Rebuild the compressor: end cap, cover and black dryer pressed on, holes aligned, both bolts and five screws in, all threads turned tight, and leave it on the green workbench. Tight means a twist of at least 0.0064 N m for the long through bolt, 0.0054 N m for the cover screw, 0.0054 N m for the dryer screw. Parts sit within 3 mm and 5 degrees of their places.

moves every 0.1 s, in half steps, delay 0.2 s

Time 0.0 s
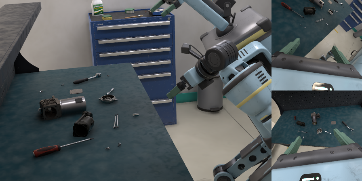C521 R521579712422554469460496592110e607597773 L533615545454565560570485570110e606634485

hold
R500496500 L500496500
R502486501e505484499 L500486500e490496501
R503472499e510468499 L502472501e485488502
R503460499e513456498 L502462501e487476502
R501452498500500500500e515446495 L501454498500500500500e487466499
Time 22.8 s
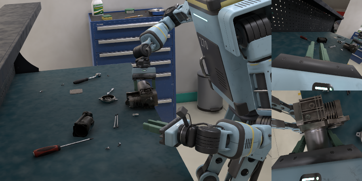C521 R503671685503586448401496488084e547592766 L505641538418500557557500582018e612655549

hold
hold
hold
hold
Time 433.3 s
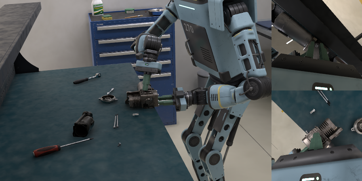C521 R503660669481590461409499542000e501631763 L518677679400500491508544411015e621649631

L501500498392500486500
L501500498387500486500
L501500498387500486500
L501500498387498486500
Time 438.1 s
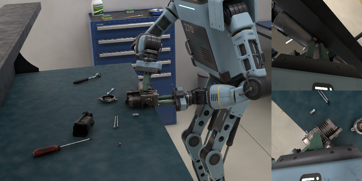C521 R503660669481590461409499542000e501631763 L518677678401500490509547412017e621649632

L499500497387500486500
L499500497387500486500
R501524503 L499500497386500488500
L499500497386500488500
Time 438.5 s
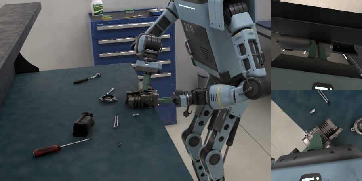C521 R503660669481590461409499542000e501631763 L517677679400500491509469405008e621648631

L499500497387500486500
L501500498387498486500e500500500
L501500498386498488500
L501500498384500487500
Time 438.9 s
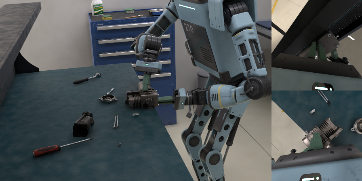C521 R503660669481590461409499542000e501631763 L517677679400500491503407462008e622649632

L501500498384500487500
L501500498386500488500
L501500498386500488500
L501500498387500486500
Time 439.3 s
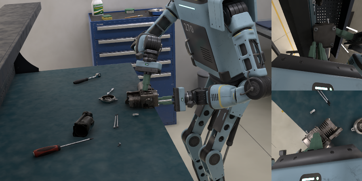C521 R503660669481590461409499542000e501631763 L517677679400500491496407537008e623649633

L501500498387500486500e503500499
L501500498386500488500
L501500498386500488500
L501500498387500486500
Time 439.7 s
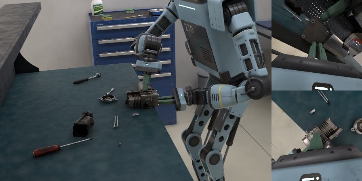C521 R503660669481590461409499542000e501631763 L517677679400500491491479597008e624649634

R501522503 L501500498387500486500
L501500498386500488500
L501500498386500488500e503500499
L501500498402500488510
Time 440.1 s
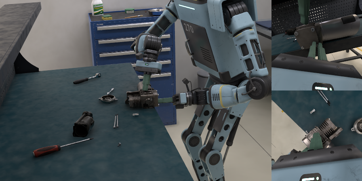C521 R503660669481590461409499542000e501631763 L517677678400500490492553585008e625649635

L501500498483500497509
L501500498568502508500
L500502500607502512500
L498502499614500512500
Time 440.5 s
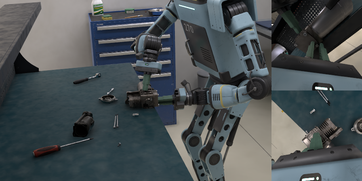C521 R503660669481590461409499542000e501631763 L518677678400500491494573568017e625649635

L498500499614500512500e492498493
L498500499613500514500
L498500499613500514500
L500502500616500513500
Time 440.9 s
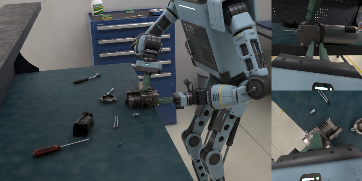C521 R503660669481590461409499542000e501631763 L517677678400500491491506599017e624649634

L500502500616500513500e492498493
L498502499614500512500
L498500499614500512500
R501524503 L500500500614500512500
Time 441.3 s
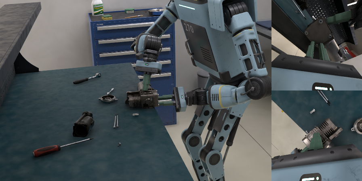C521 R503660669481590461409499542000e501631763 L518677678400500491494427568017e623649633

L500500500614500512500
L498502499613500514500e494500494
L498502499613500514500
L499500497614500512500
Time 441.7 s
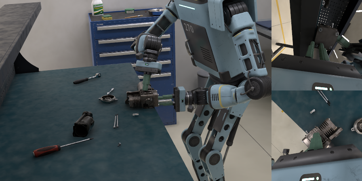C521 R503660669481590461409499542000e501631763 L518677679400500491502403478017e622649632

L498500499616500513500
R501522503 L498502499616500513500
L498502499614500512500e492498493
L500500500614500512500
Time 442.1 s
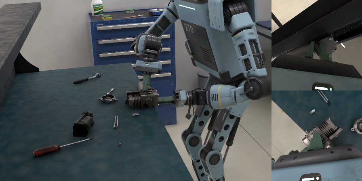C521 R503660669481590461409499542000e501631763 L517677678400500491508445417017e622649632

L498500499613500514500
L498500499607500512500
L498500499566500507500
L501502498522500502500
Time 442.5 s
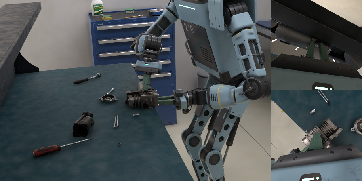C521 R503660669481590461409499542000e501631763 L517677678400500490509537408017e621649631

hold
L498500499
L498500499491500499482
L498500499452500495500
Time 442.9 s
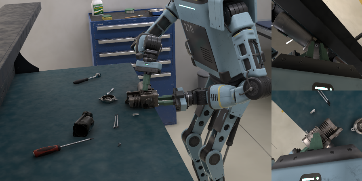C521 R503660669481590461409499542000e501631763 L518677678400500491509546412017e621648631

L498502499410500491500e496502500
L498502499391500488500
L498502499387500486500
L498502499385498485500
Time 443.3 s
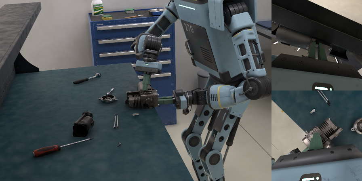C521 R503660669481590461409499542000e501631763 L518677679400499491509491401009e621649631

L499502497384498487500
L499502497387500486500e500500500
L499502497387500486500
L499502497386498488500
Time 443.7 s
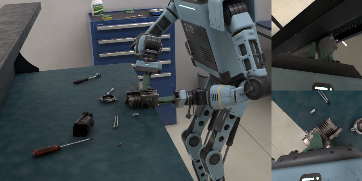C521 R503660669481590461409499542000e501631763 L517677679400499491507424435009e622649632

L499500497386498488500
L499500497385498485500e502500501
L499500497387498486500
L499500497386500488500
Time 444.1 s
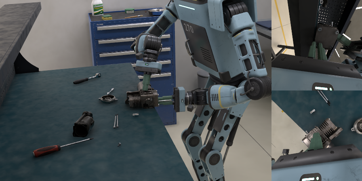C521 R503660669481590461409499542000e501631763 L517677679400500491497404527009e623649633

L499500497386500488500
L499498497386500488500
L499498497386500488500
L499498497386500488500
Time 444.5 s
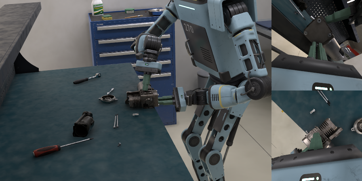C521 R503660669481590461409499542000e501631763 L517677679400500491492458591009e624649634

L499498497386498488500e501500503
L499498497386500488500
L498498499386500488500
L500498500386500488500
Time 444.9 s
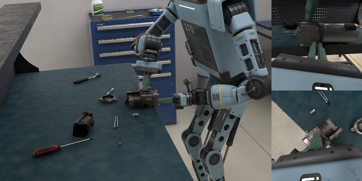C521 R503660669481590461409499542000e501631763 L517677678400500490491533594009e625649635

R501524503 L500500500402500488510
L500500500482500499509
L500500500567500509500
L498502499607500512500
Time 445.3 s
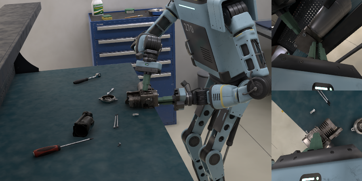C521 R503660669481590461409499542000e501631763 L517677678400500490495584553018e626650636

L498502499616502513500e489498487
L498500499615502515500
L499500497613500514500
L500502500614500512500
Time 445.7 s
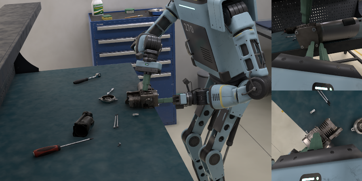C521 R503660669481590461409499542000e501631763 L517677678400499491491516598018e624649634

R501522503 L500502500614500512500
L498500499614500512500e491498492
L498500499615500515500
L498500499615500515500
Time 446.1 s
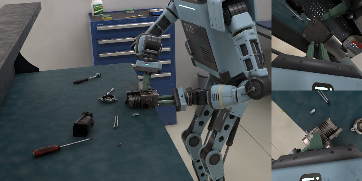C521 R503660669481590461409499542000e501631763 L517677679400500490493435576018e623649633

L500502500614502512500
L498500499614502512500
L498500499613500514500
L498502499613500514500e491500495
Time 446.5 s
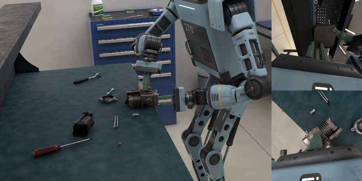C521 R503660669481590461409499542000e501631763 L517677678400500491500400499018e623649633

L498502499616500513500
L499500497616500513500
L500500500614500512500
L500502500613502514500
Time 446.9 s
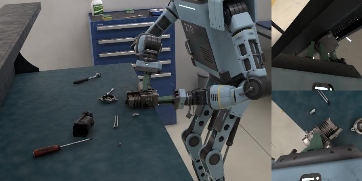C521 R503660669481590461409499542000e501631763 L517677678400499490507429430018e622649632

L498502499613502514500e492498493
L498502499614500512500
L498500499607500512500
L498500499568500508500
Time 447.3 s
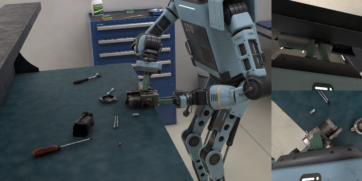C521 R503660669481590461409499542000e501631763 L517677678400500490509518402018e621649631

hold
hold
hold
L500502500452500495482
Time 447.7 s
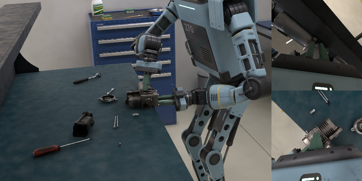C521 R503660669481590461409499542000e501631763 L517677678400500490509546412018e621649631

L501502498404500489500e499500497
L501502498387500486500
L499502497385500485500
L499502497385500485500
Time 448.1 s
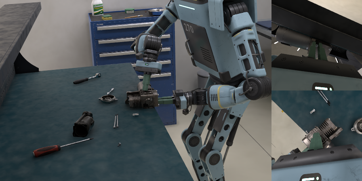C521 R503660669481590461409499542000e501631763 L517677679400499491509501400009e621649631

L499502497387498486500
L499502497387498486500e499500502
L499502497387500486500
L499502497387500486500
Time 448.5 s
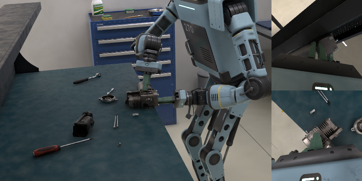C521 R503660669481590461409499542000e501631763 L517677679400500490505418444009e622649632

L501502498386498488500
R501524503 L501502498384498487500
L501502498385500485500
L501500498387500486500e501500498
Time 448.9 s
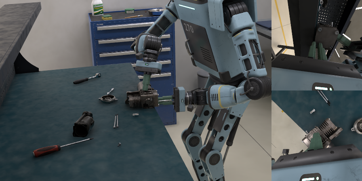C521 R503660669481590461409499542000e501631763 L517677679400500490498404527009e623649633

L501500498387500486500
L501500498386500488500
L501500498386500488500
R501522503 L501500498387500486500
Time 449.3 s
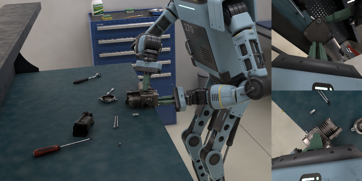C521 R503660669481590461409499542000e501631763 L517677679400500490491459591009e623649633

L501500498387500486500
L501500498386500488500e502500501
L501500498384500487500
L501500498385500485500
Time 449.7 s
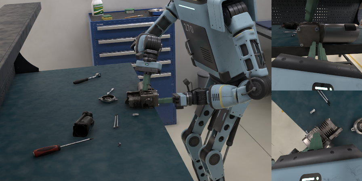C521 R503660669481590461409499542000e501631763 L517677678400500490491533594009e625649635

L501500498402500488510
L501502498482500499509
L500502500569500509500
L500500500607500512500e492498490
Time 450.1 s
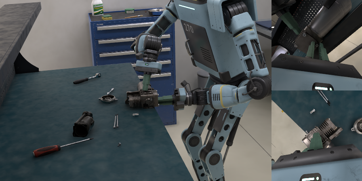C521 R503660669481590461409499542000e501631763 L517677678400500490495588548019e626650636

L500500500614500512500
L498500499616500513500
L498500499615500515500
L498502499613500514500
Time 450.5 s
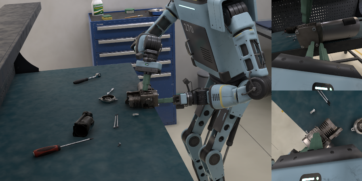C521 R503660669481590461409499542000e501631763 L518677678400500490490516598018e624649634

L498502499613500514500e491498492
L498500499613500514500
L499500497613500514500
L500502500616500513500
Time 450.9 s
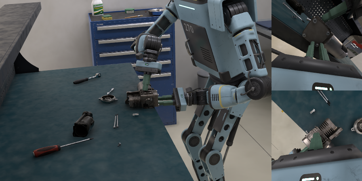C521 R503660669481590461409499542000e501631763 L517677678400500490493435576018e623649633

L500502500616500513500
L498500499613500514500e492498493
L498500499613500514500
L498502499616500513500
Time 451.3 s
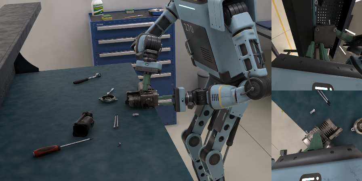C521 R503660669481590461409499542000e501631763 L518677678400500490499400510018e623649633

R501524503 L500502500616500513500
L500500500613500514500
L498500499613500514500e494498494
L498502499613502514500
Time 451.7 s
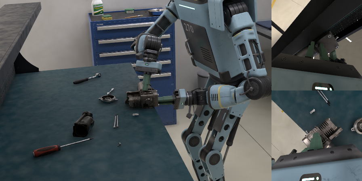C521 R503660669481590461409499542000e501631763 L518677678400500490508436423018e622649632

L498502499613502514500
L498500499614500512500
L498500499607500512500
L499500497568500508500
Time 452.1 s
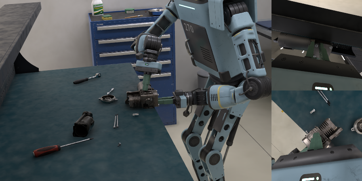C521 R503660669481590461409499542000e501631763 L517677678400500490509518402018e621648632

hold
hold
L500502500
L500502500491500499482
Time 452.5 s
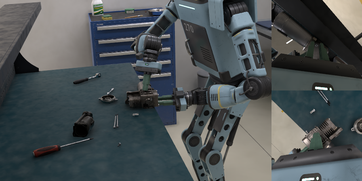C521 R503660669481590461409499542000e501631763 L518677678400500490509546412018e621648631

L498500499452500495500e495502497
L498500499411500489500
L498500499392500486500
L498500499387500486500
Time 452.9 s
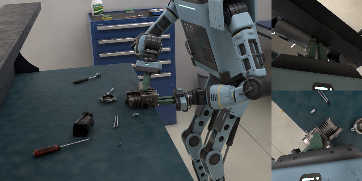C521 R503660669481590461409499542000e501631763 L518677679400500491509512401009e621649631

R501522503 L498500499384500487500
L498500499386500488500e499500502
L498500499387500486500
L498500499387498486500
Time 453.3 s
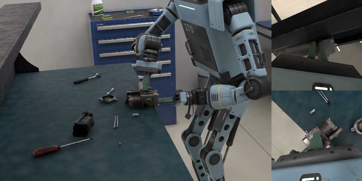C521 R503660669481590461409499542000e501631763 L518677679400500491508440420009e622649632

L498500499386500488500
L498500499386500488500e500500500
L498500499386500488500
L498500499385500485500
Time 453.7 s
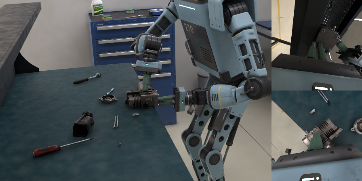C521 R503660669481590461409499542000e501631763 L518677679400500490500400505009e622649633

L498500499385500485500
L499500497386500488500
L499500497386500488500e500500500
L499500497386500488500
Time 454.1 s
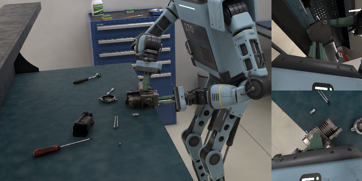C521 R503660669481590461409499542000e501631763 L518677679400500490492440579009e624649634

L499500497387500486500
L498500499387500486500
L499500497386500488500
L499500497384500487500e502500501
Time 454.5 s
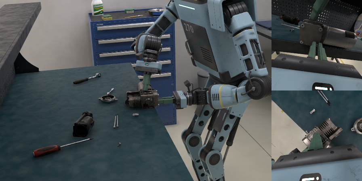C521 R503660669481590461409499542000e501631763 L518677679400500490490522597009e625649635

L499500497385500485500
L499500497402500488510
L501500498482500499509
L500502500569500509500
